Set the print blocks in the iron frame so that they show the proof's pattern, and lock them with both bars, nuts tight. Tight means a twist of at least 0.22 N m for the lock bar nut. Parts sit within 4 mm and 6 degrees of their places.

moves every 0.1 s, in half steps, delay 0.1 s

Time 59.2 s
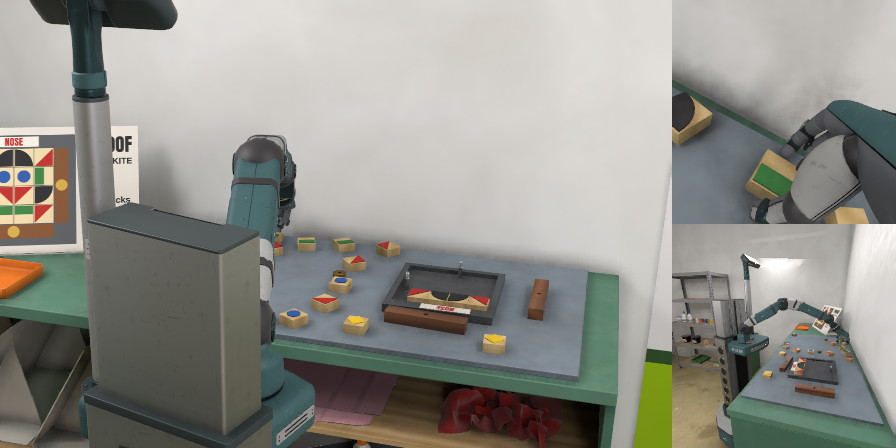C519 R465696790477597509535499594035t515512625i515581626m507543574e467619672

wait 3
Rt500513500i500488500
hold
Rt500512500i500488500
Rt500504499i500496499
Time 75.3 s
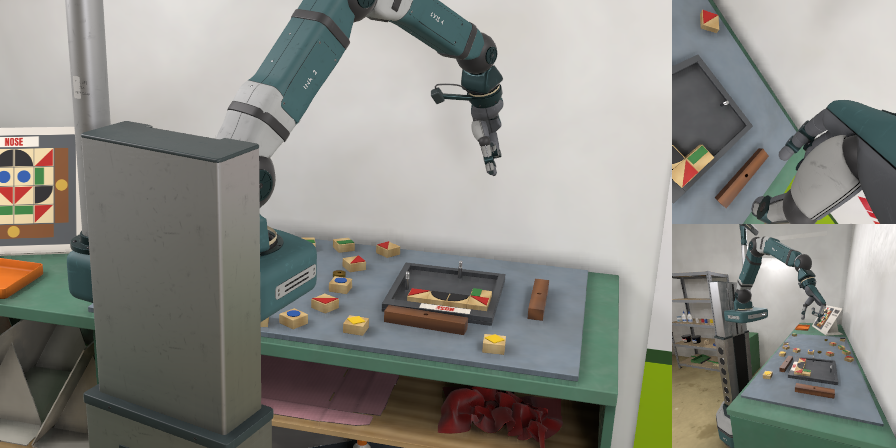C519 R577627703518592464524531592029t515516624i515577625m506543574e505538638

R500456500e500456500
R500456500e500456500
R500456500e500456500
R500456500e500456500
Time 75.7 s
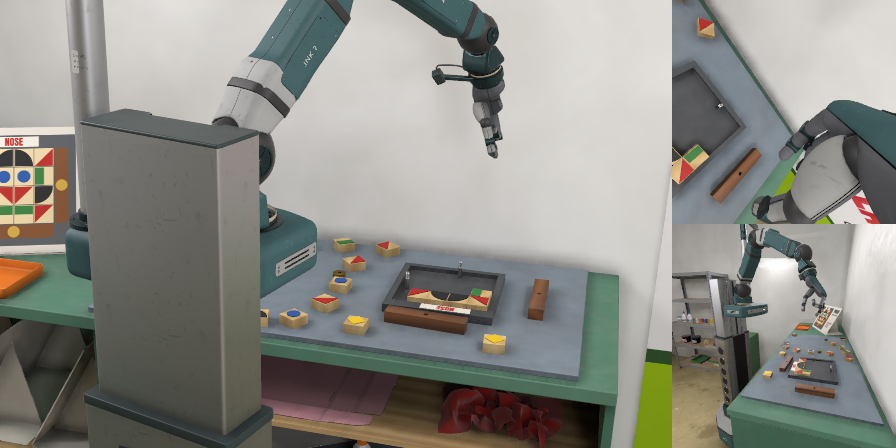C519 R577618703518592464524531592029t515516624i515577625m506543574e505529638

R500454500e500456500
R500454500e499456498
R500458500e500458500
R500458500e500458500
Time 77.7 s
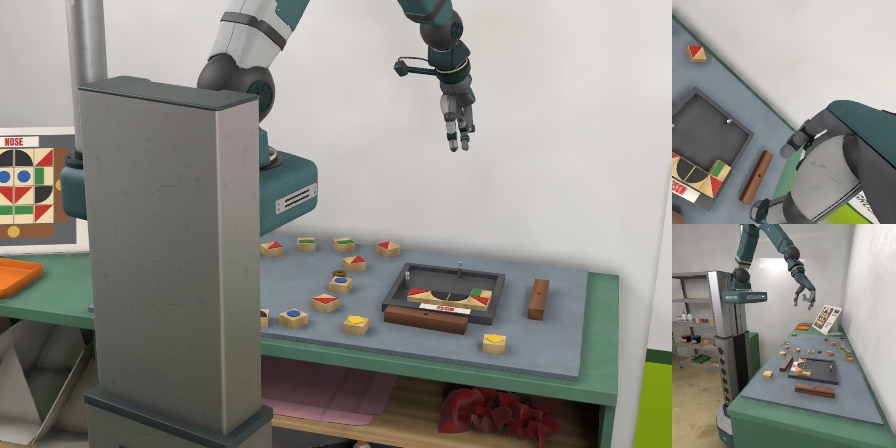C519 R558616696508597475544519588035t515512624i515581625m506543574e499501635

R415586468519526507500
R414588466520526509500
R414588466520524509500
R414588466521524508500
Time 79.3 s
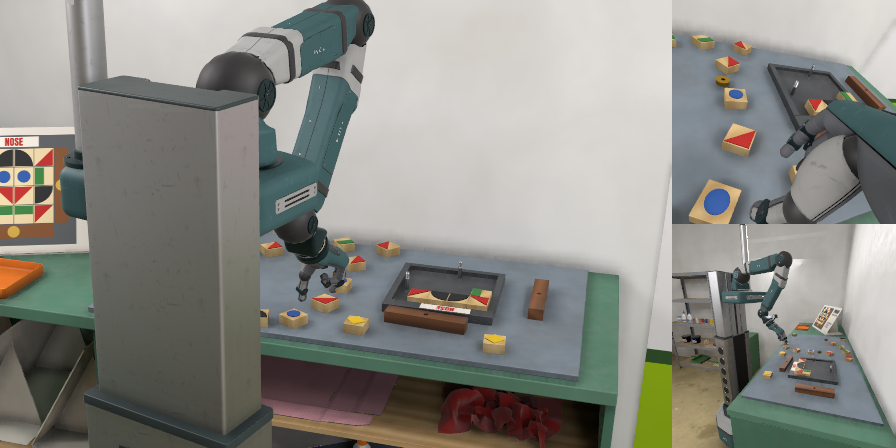C519 R494681672479593530581500558035t515512624i515581625m506543574e505555674

hold
R500500500
hold
R501502502
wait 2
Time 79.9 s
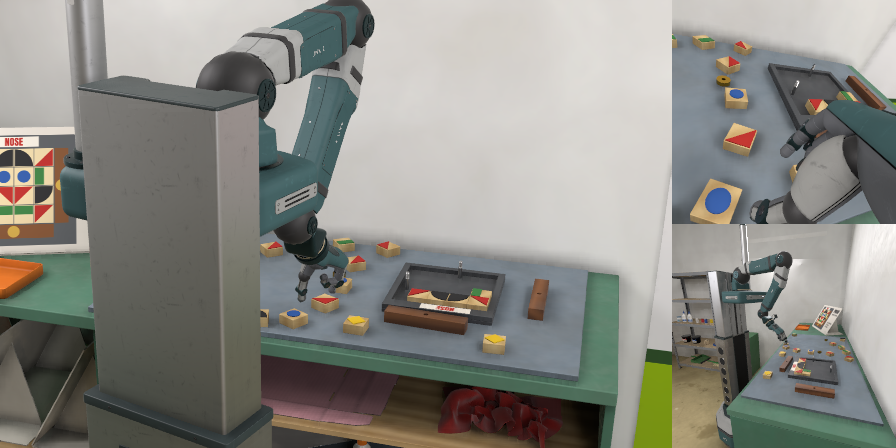C519 R494681672478593530581500558035t515512624i515581625m506543574e505556674

hold
R476506510500490500500
R451514520502480499500
R444536523502478499500
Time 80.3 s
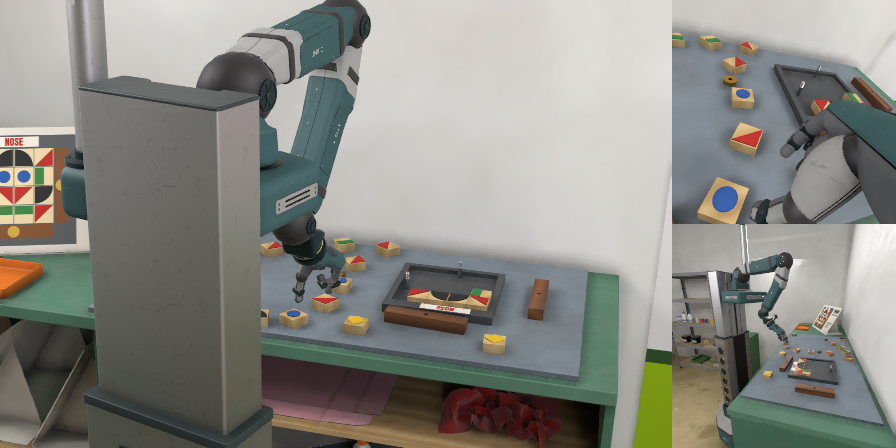C519 R491682673477593529578500562035t515512624i515581625m506543574e503556675

R450556521500482500500
R470562512501488502500
R487554506
R498532501
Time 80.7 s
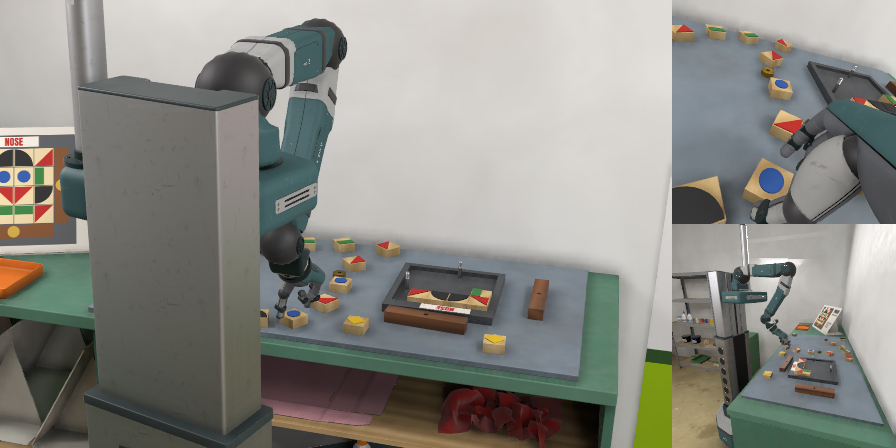C519 R483693677474593527571500570035t515512624i515581625m506543574e493567681

R500512500500500500500
hold
hold
Rt500506500i500494500
Rt500512500i500488500
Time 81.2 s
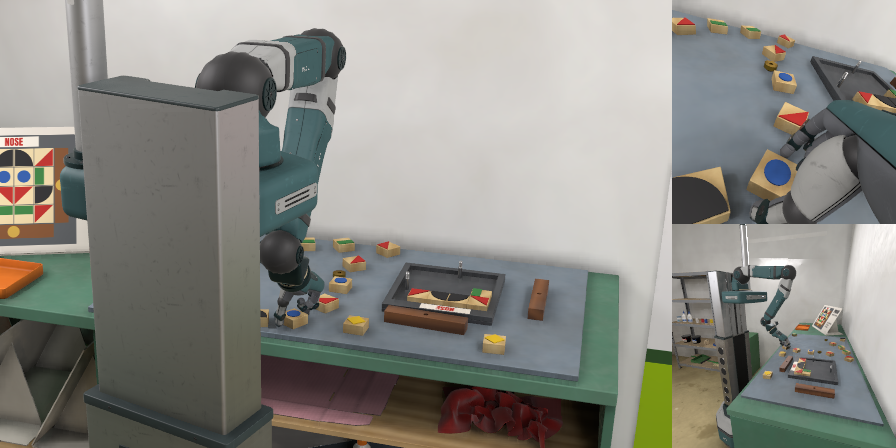C519 R483696677474593527571500570035t515512624i515581625m506543574e493571681

Rt500512500i500488500
Rt500501500i500499500
Rt501503499i501496499m500500498
Rm500500497
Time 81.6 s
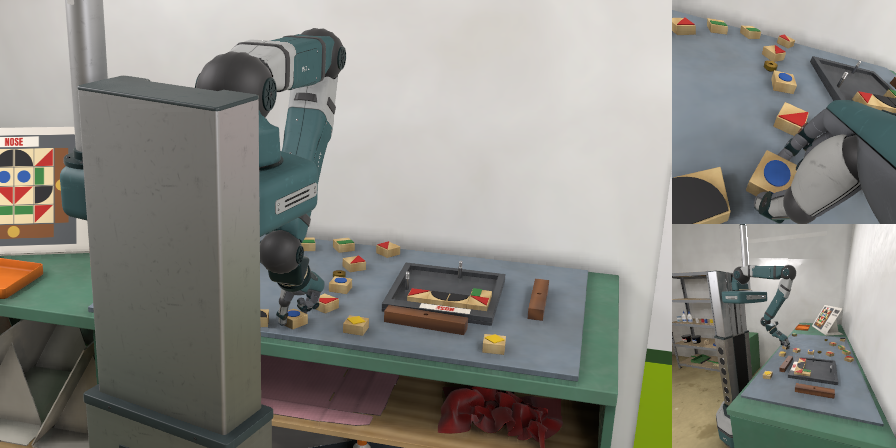C519 R483696677474593527571500570024t515520625i515573625m507543574e493571681

R500500500499498498500t500505499i500494499m500500497
R499498503493488493500m500500497
R498498504485474483500m500500497
R496498505480460475500i501496500m500500497
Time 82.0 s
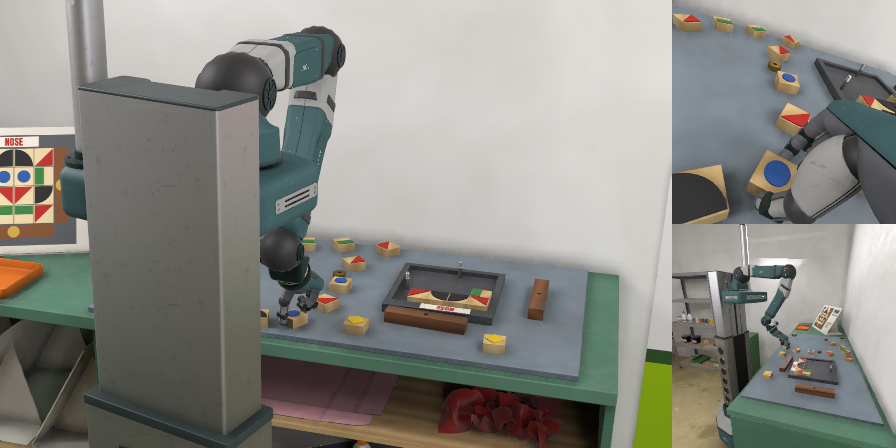C519 R483696677476595522567499574022t515521624i515572625m507544570e492570681

R496498505480452470500m500500497
R494498506482448467500
R493500504484444465500
R492500502488444465500
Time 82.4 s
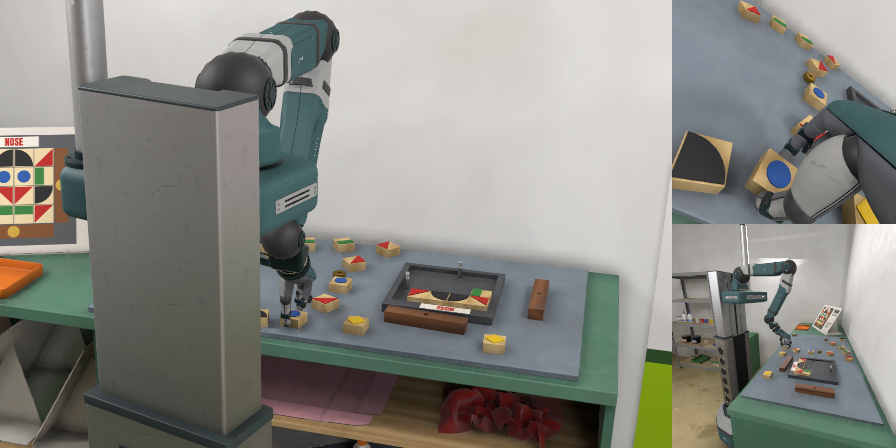C519 R483696677494600504537499593022t515521624i515572625m507544567e490564682

R491502501491444463500
R493502500496444463500
R492502498498446462500
R492502498501452464500t500505500i500495499
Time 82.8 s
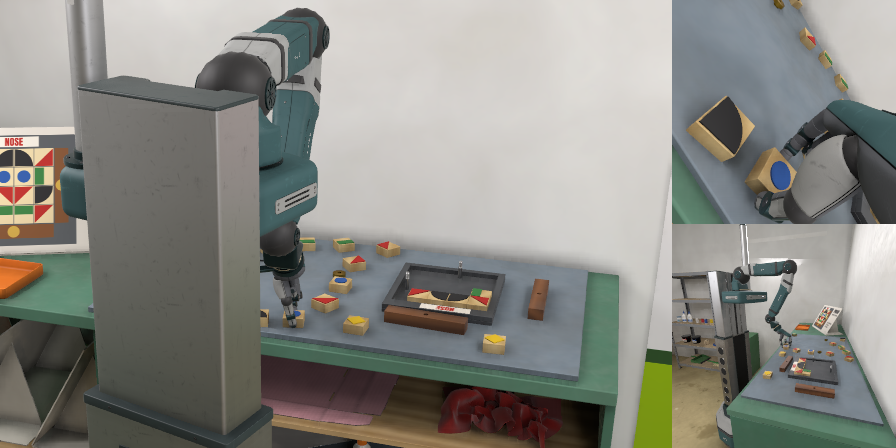C519 R482696677520598501498499600022t515521624i515572625m507544567e485563683

R493502497505460469500
R496502498505476481500
R499502498502490492500
hold
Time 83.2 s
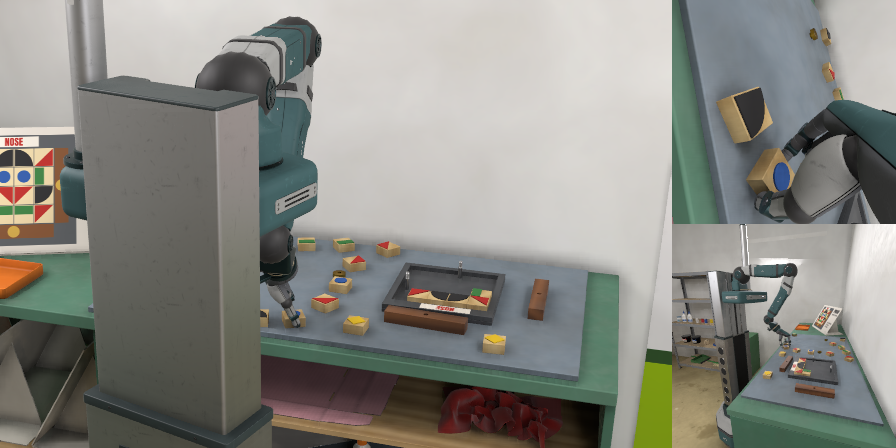C519 R482696677537593510474500597022t515521625i515572625m507544567e482567684

R500500500
R500494500t501507499i501493499
R507466503500502500500t501510498i501490498m500501498
R519436507500506500500t501511498
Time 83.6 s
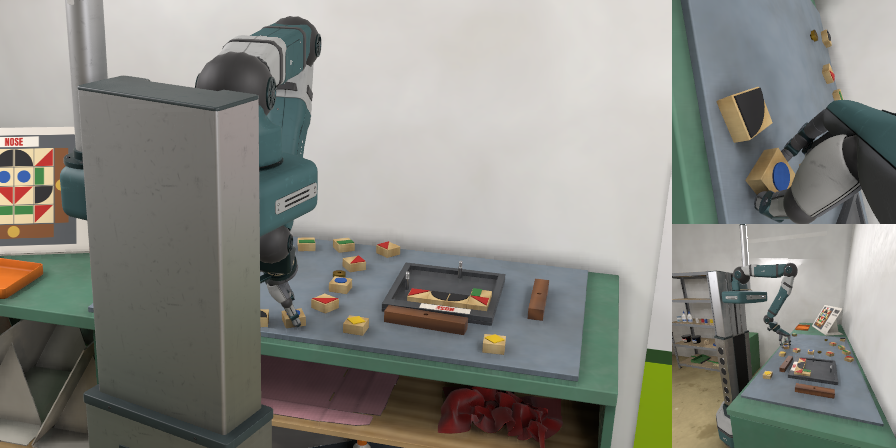C519 R482695677537592510473500596022t515521625i515572625m507544567e482566684

R550424521500516500500t501512498i501489498m500501497
R585430535500526500500
R613458546500530500500
R627484551500532500500
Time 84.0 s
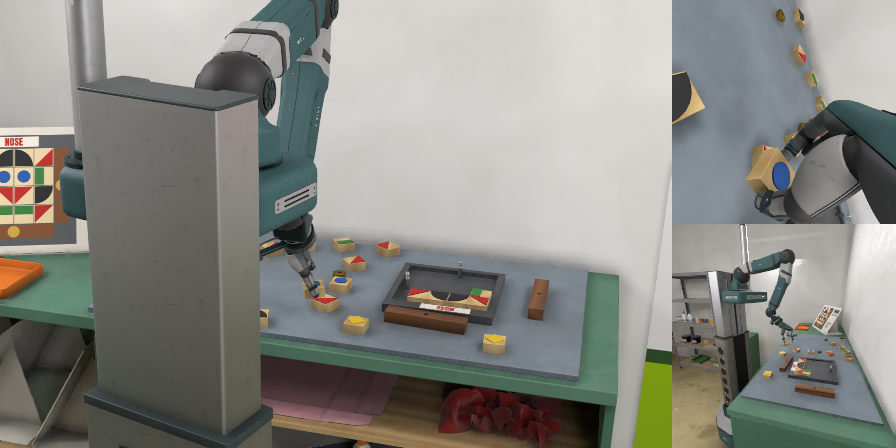C519 R494681683538592505486500599022t515522625i515572625m507545564e489549679

R633496552500530500500
R635498551500526500500
R636498550499524498500
R636500550500522500500
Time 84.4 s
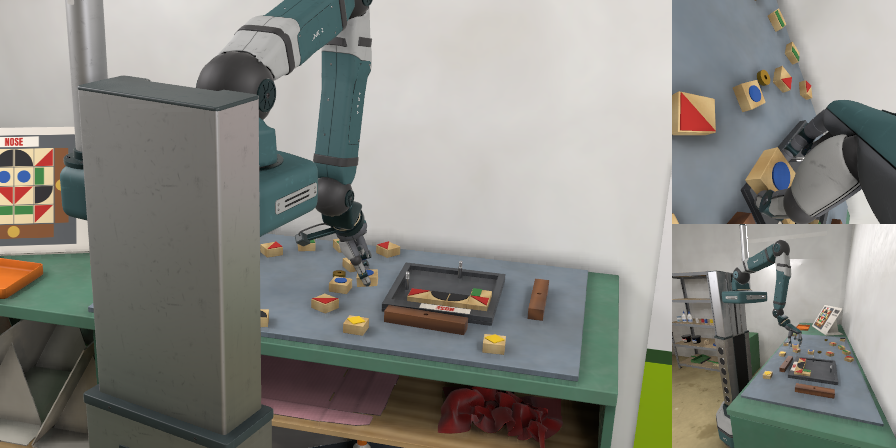C519 R521680693538593497507500600021t515522625i515572625m507545563e504542671

R635498551500520500500
R635498551502518499500
R632498551501514497500
R624502546499512498500
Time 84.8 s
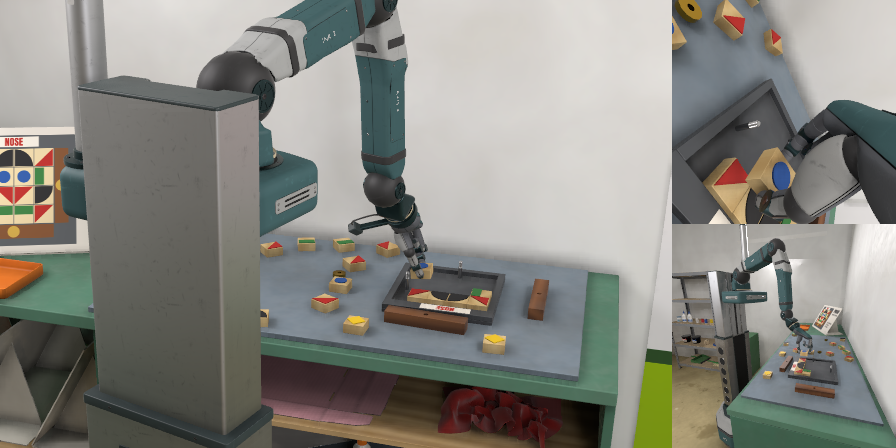C519 R549680704537593492521500598021t515522625i515572625m507545563e514543664

R595512536500510500500
R561522523
R528520511502502499500
hold
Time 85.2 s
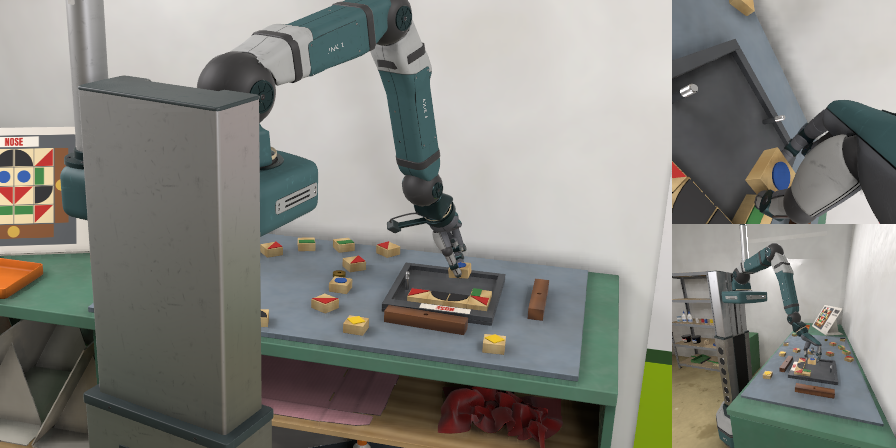C519 R566683711536593490526501596021t515522625i515572625m507545563e520550662

hold
hold
hold
R497524499
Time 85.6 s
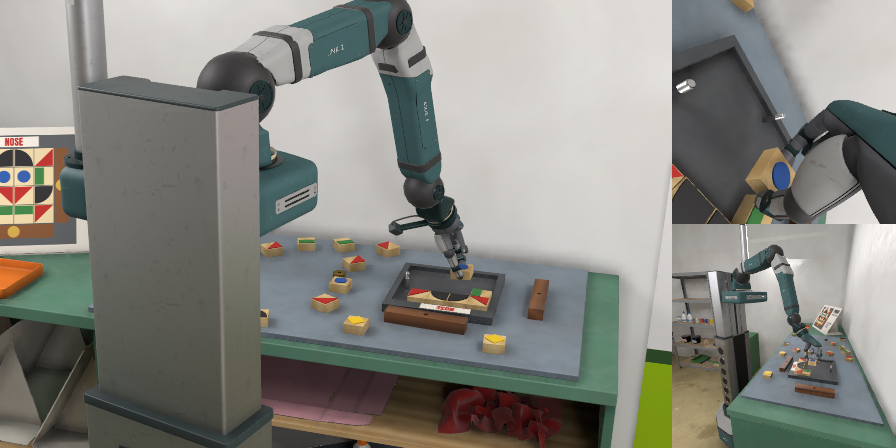C519 R567683711537592490527500596021t515522625i515572625m507545563e521552662

R497546499
R499554498
R502544499t500511498i502488498m500500499
R507526496501500497500
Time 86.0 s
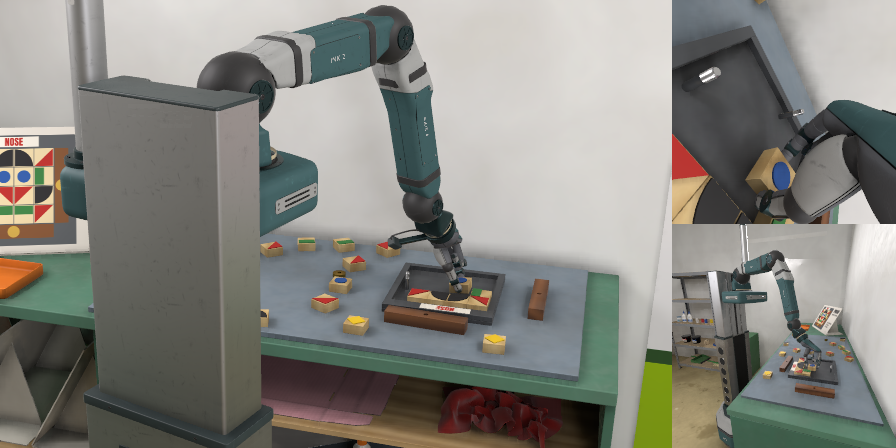C519 R567692711537592490527500596021t515522625i515572625m507545563e521559663

R511510495t500508498i501491498
Rt500503500i500497500m500500501
Rt500499500i499501500m500500501
Rt500497500i499504500
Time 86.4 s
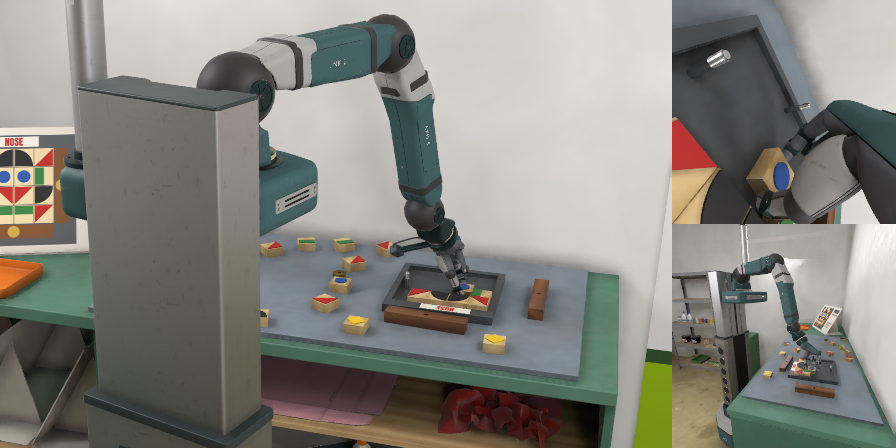C519 R568694710538592490527500596023t515521625i515572626m507545563e522562663

Rt500495500i500505500
hold
Rm500499503
R500500500t500499500m500499506
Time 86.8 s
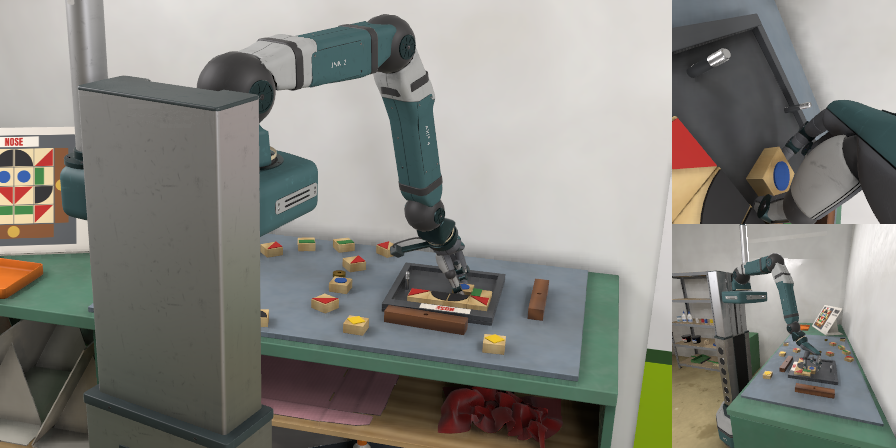C519 R568694710538592490527500596029t515516625i515577626m507545563e522562663

R500500500498500501500
R501496502491500508500
R500494504484502517500
R502490508479502522500m500500501
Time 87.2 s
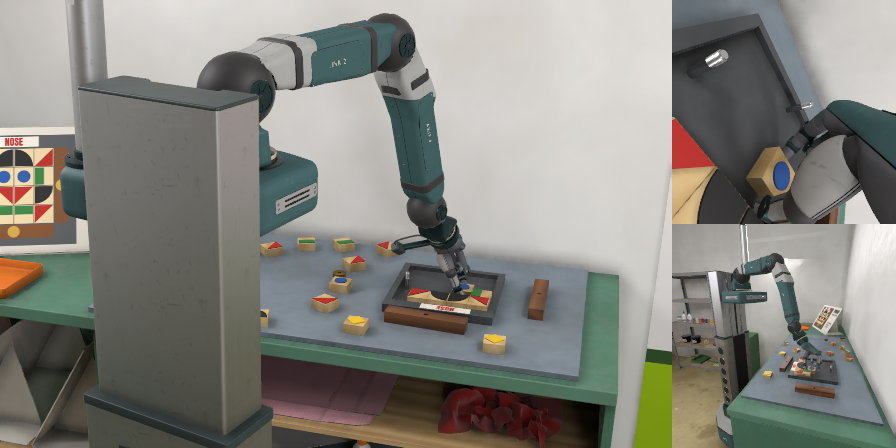C519 R568694710534593486526504596029t515516625i515577626m507544569e522562663

R502488508475504527500m500500503
R501488509475504527500m500500504
R501490506477502524500
R499494494485502514500
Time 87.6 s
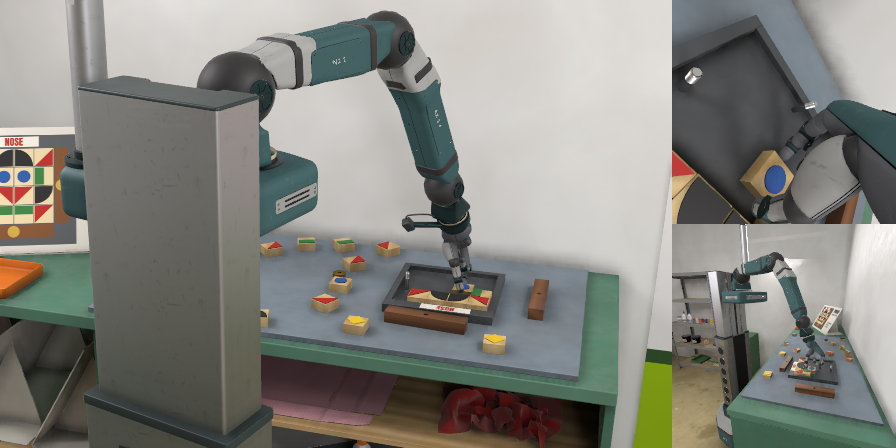C519 R568692711517594470526526593029t515516625i515577626m507544573e522561663

R498498482m500500501
R497500476
R499502475499498498500
R499502475
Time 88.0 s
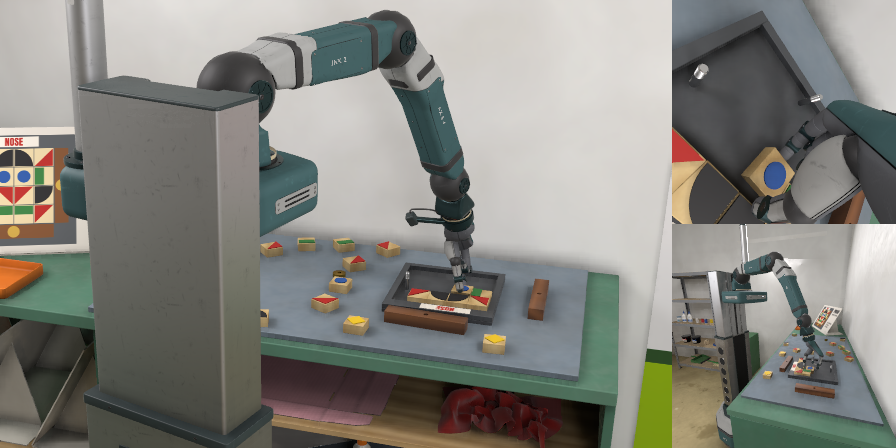C519 R567691707513593465526531592030t515516625i515577626m507544574e523560662

R498502478
R501500486
R500500493
R501500497500500500500
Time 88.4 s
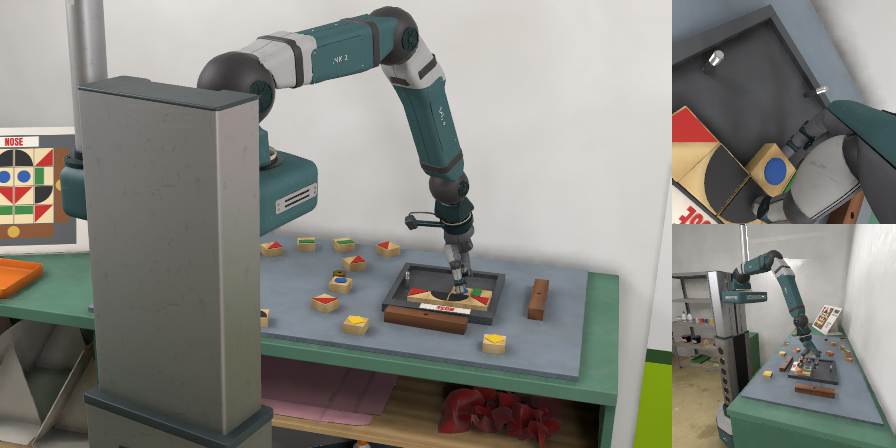C519 R567692704514593465525531592030t515516625i515579626m507544574e523559661

hold
R502500499i500497500
R504500507
R504494514i501496499
R498468513502498499500
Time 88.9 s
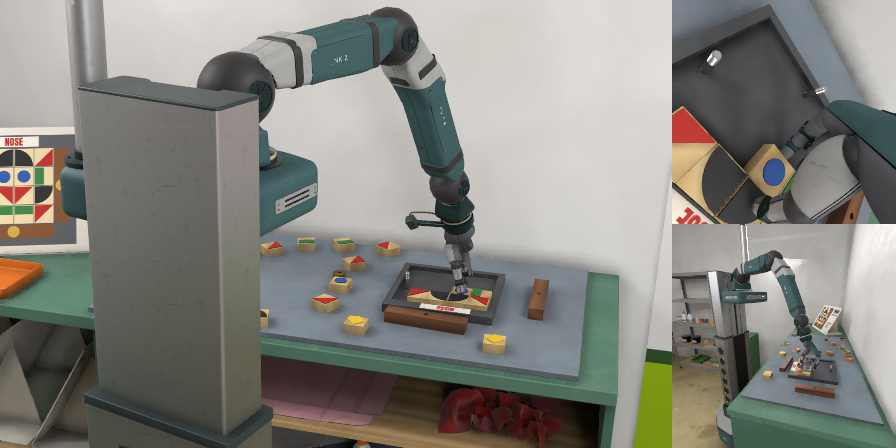C519 R567692705514593465525531592030t515516625i515577626m507544574e523559661

R486444508503500498500t500496500i500504500
R448444511509504499500
R408464519514508501500t500497500
R384484524520508502500i500502500
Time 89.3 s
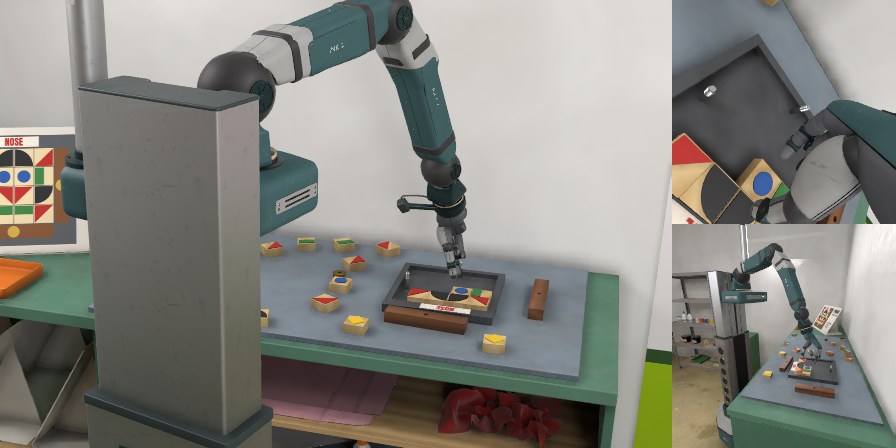C519 R561682707514594469527526593034t515513625i515580625m507544574e520550662

R375494525521508504500
R370500525522508505500
R373502526523506507500
R376500527521504508500
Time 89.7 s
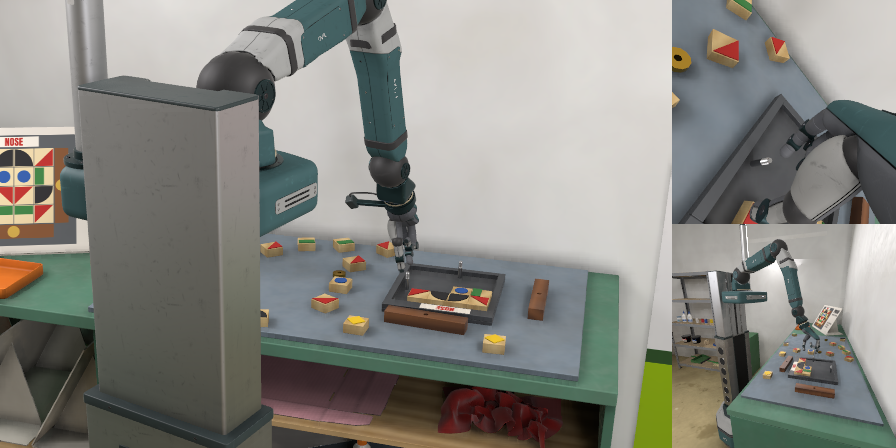C519 R535681713511598483532513594035t515512625i515581625m507544574e509543667

R379500525521502508500
R398502520519502507500
R422502515514500508500
R454502509
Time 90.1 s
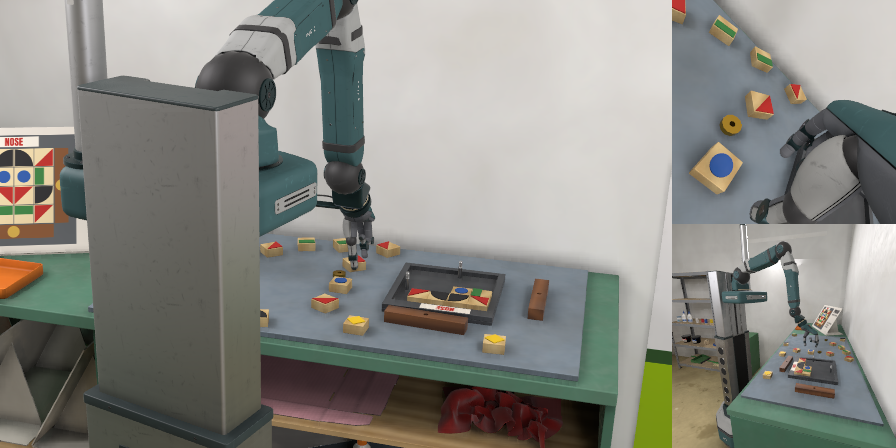C519 R513681718506600497533501594035t515512625i515581625m507544574e498542673

R480500505502500503500
R495500503
hold
R498506501
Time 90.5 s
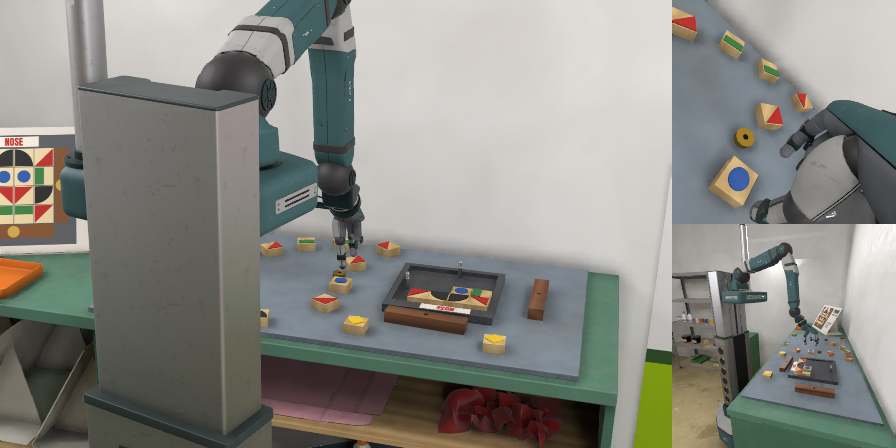C519 R509681719504600499533500594035t515512625i515581625m507544574e495542675

R487528506500496500500
R477556509500494500500
R479568508
R487564506
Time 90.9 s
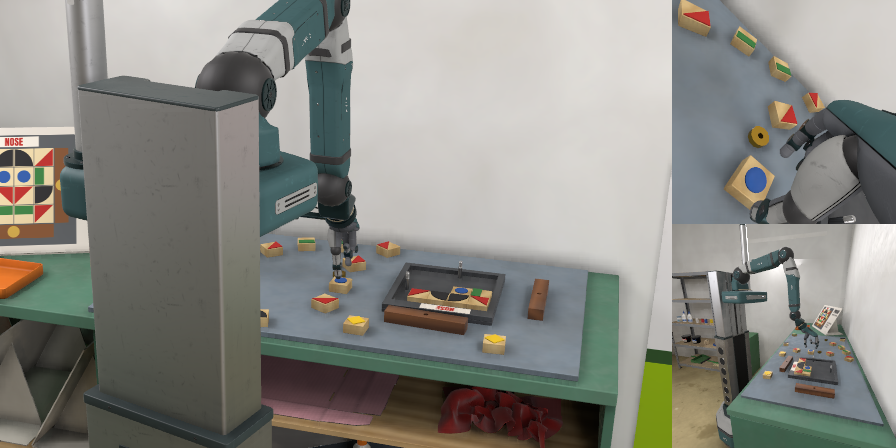C519 R506689720504600499530500595035t515512625i515581625m507544574e494548677

R496540500
hold
R500500500
hold
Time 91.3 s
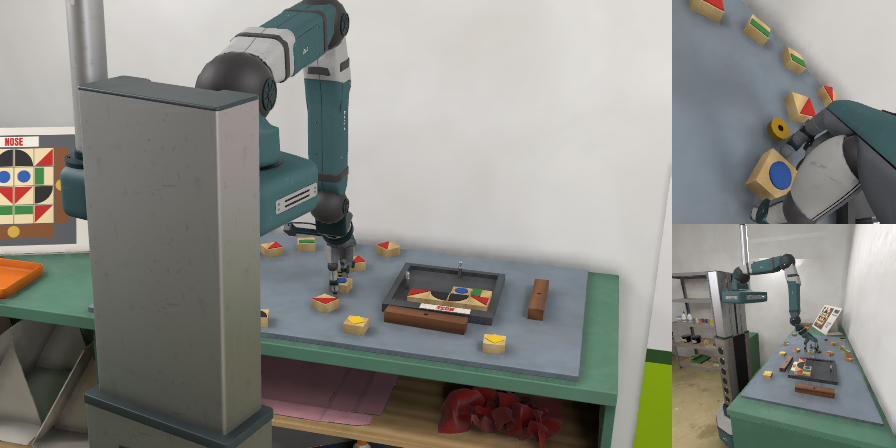C519 R505696720503600499530500595035t515512625i515581625m507544574e494556679

Rt500506500i500494500
Rt500512500i500488500
Rt500512500i500488500
Rt500502500i500498500
Rt501504499i501495499m500500498
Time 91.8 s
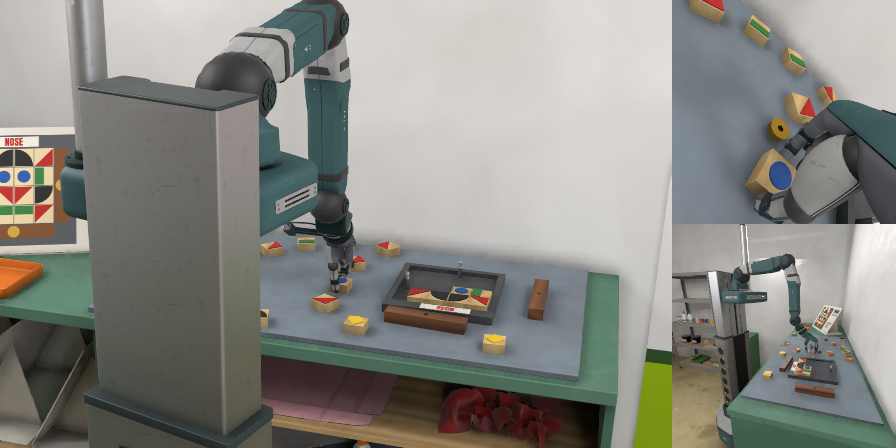C519 R505696720503600499530500595022t515521625i515572626m507544574e494556679

R500500500500500500500m500500497
R500500500499498498500t501506499i501493499m500500497
R498500501498488492500t500506499i500494499m500500497
R496500500497476483500m500500497
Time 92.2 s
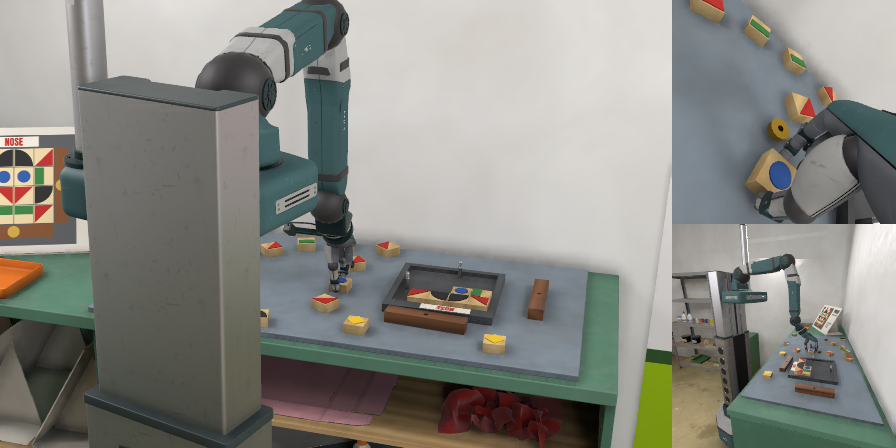C519 R505696720504600499530500596022t515521624i516572625m507544571e494556679

R495502499496464474500m500500497
R495502499496458470500
R493502500497458469500
R495504499499464472500
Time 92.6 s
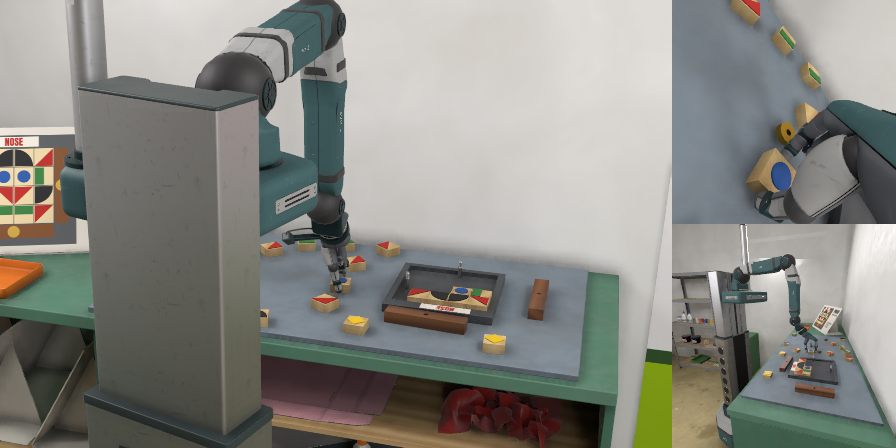C519 R505696720520598499507500600022t515521624i515572625m507544568e492556680

R496502498501478483500m500500499
hold
hold
hold
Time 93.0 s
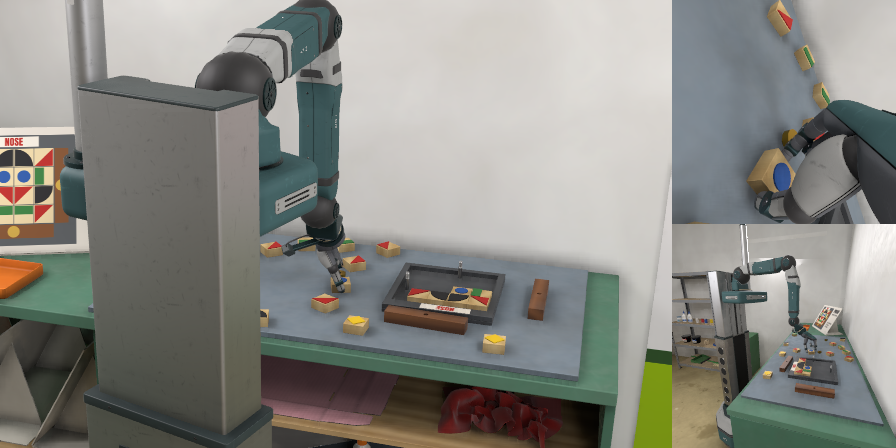C519 R505696720533594504490500599022t515521624i515572625m507544567e491558681

R504472500t500509498i501491498m500500499
R513440499500502500500t500511498i501489498m500501498
R540422497500508500500m500501497
R570426492500516500500i502489498
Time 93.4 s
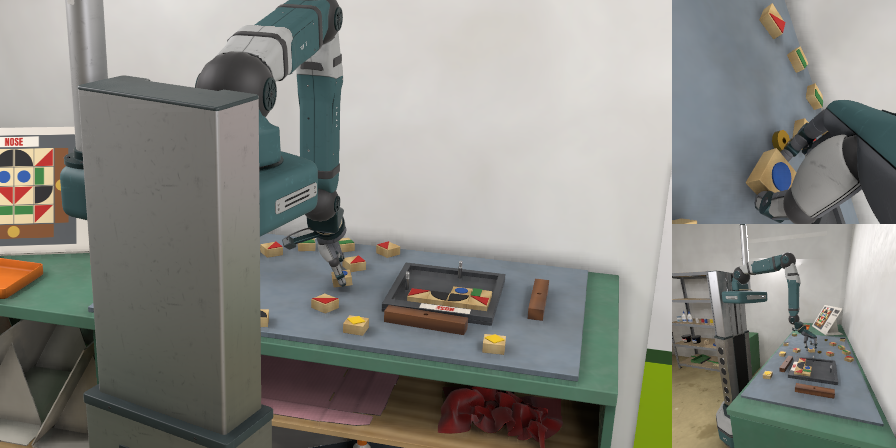C519 R505690720533594503491500600021t515521624i515571625m507544566e491552679

R601452490500522500500m500500498
R620482485498526501500
R631496483498526501500
R632498482500526500500
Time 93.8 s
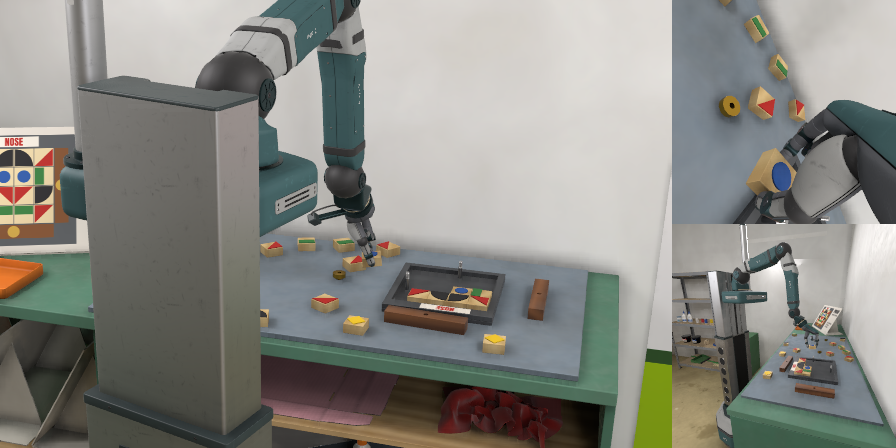C519 R524680718533594499505500600022t515521624i516571625m507545563e500543673

R627498481502524499500
R618502482502520499500
R590514487499514498500
R559522492500510500500
